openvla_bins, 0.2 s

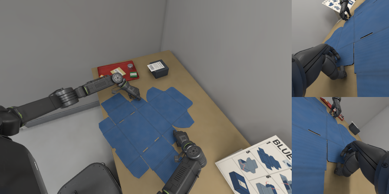R 171 244 755, -7 41 91, -23 -90 38, 12, tips 13 22 90, 15 57 92, 5 36 63, -8 34 56, -18 33 50. L -70 20 909, 17 63 76, -92 -17 35, 13, tips 13 -21 90, 14 -57 91, 5 -36 63, -8 -34 56, -18 -33 50. Base. Camera 1571, 2 -58 -81

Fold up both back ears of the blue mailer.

128 128 128 128 128 128 36 128 128 128 128 128 128 128 128 128 128 128 128 128 128 128 128 128 128 128 128 128 39 128 128 128 128 128 128 128 128 128 128 128 128 128 128 128 128 128 128
